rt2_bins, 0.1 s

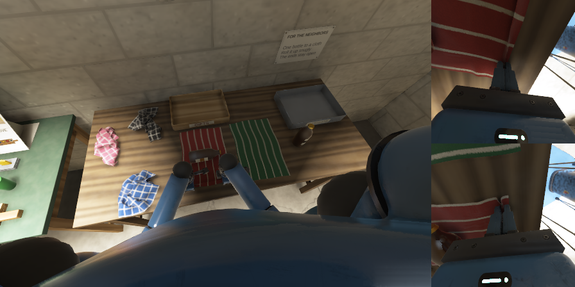R 336 -110 13, 0 0 -100, -100 0 0, 8. L 337 69 13, 0 0 -100, -100 0 0, 5. Base. Camera 92 -12 865, 47 -9 -88, -19 -98 0

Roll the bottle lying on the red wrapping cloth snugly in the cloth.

0 128 128 128 128 128 128 236 129 128 128 128 128 128 255 128 128 128
